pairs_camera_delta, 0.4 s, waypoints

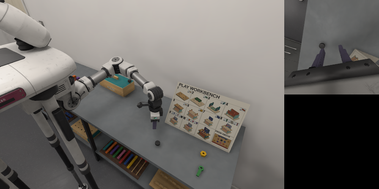R 71 175 931, 2 79 61, -1 -61 80, 45. Base. Camera 1651, -3 -80 -61

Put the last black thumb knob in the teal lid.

position x=+21 y=+93 z=+3 rotation rx=+0.0 ry=+3.1 rz=+2.0 | base forward=+0 left=+0 turn_left=+0.0
